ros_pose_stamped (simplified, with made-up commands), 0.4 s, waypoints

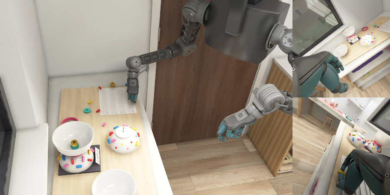R 328 -392 22, 2 1 -100, 79 61 2, 1, tips 18 34 106, 19 56 108, 7 44 66, -10 41 58. L 518 242 313, 0 0 -100, -77 64 0, 40, tips 15 -19 125, 23 -74 125, 6 -74 125, -10 -40 66. Base. Camera 1408 492 1183, -62 -46 -63, -62 78 4
right_pose: {position: {x: 0.3281, y: -0.3919, z: 0.0217}, orientation: {x: 0.441, y: 0.898, z: 0.007, w: 0.008}}
right_gripper: {position: 0.0007}
right_thumb: {thumb_x: 0.0178, thumb_y: 0.0343, thumb_z: 0.1061}
right_index: {index_x: 0.0187, index_y: 0.0563, index_z: 0.1079}
right_middle: {middle_x: 0.0066, middle_y: 0.0438, middle_z: 0.0656}
right_ring: {ring_x: -0.0098, ring_y: 0.0408, ring_z: 0.0583}
left_pose: {position: {x: 0.5182, y: 0.2416, z: 0.3131}, orientation: {x: -0.422, y: 0.907, z: 0.000, w: 0.000}}
left_gripper: {position: 0.0401}
left_thumb: {thumb_x: 0.0147, thumb_y: -0.0192, thumb_z: 0.1246}
left_index: {index_x: 0.0233, index_y: -0.0741, index_z: 0.1254}
left_middle: {middle_x: 0.0061, middle_y: -0.0745, middle_z: 0.1248}
left_ring: {ring_x: -0.0102, ring_y: -0.0403, ring_z: 0.0662}
base: {forward: 0.0000, left: 0.0000, turn_left: 0.000}

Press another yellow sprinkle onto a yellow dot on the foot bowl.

right_pose: {position: {x: 0.3475, y: -0.3895, z: 0.0613}, orientation: {x: 0.496, y: 0.866, z: 0.060, w: -0.023}}
right_gripper: {position: 0.0003}
right_thumb: {thumb_x: 0.0179, thumb_y: 0.0359, thumb_z: 0.1055}
right_index: {index_x: 0.0189, index_y: 0.0548, index_z: 0.1069}
right_middle: {middle_x: 0.0066, middle_y: 0.0439, middle_z: 0.0674}
right_ring: {ring_x: -0.0098, ring_y: 0.0411, ring_z: 0.0605}
left_pose: {position: {x: 0.5184, y: 0.2425, z: 0.3133}, orientation: {x: -0.424, y: 0.905, z: 0.000, w: 0.001}}
left_gripper: {position: 0.0398}
left_thumb: {thumb_x: 0.0147, thumb_y: -0.0195, thumb_z: 0.1239}
left_index: {index_x: 0.0238, index_y: -0.0745, index_z: 0.1257}
left_middle: {middle_x: 0.0060, middle_y: -0.0749, middle_z: 0.1254}
left_ring: {ring_x: -0.0101, ring_y: -0.0397, ring_z: 0.0665}
base: {forward: 0.0000, left: 0.0001, turn_left: 0.000}
